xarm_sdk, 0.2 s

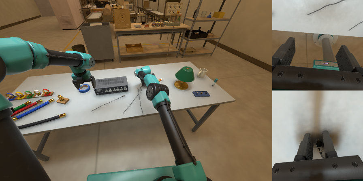R 889 -173 797, 16 -2 -99, -82 -56 -12, 25. L 587 279 1065, 0 0 -100, 0 -100 0, 94. Camera 52 -7 1506, 72 -6 -69, -9 -100 0
right.set_servo_cartesian([888.6, -172.8, 797.1, -172.9, -6.3, -56.2])
right.set_gripper_position(230)
left.set_servo_cartesian([587.1, 279.2, 1064.7, -180.0, 0.0, 0.0])
left.set_gripper_position(850)

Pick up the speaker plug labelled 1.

right.set_servo_cartesian([888.5, -173.2, 796.3, -172.9, -6.3, -56.2])
right.set_gripper_position(18)
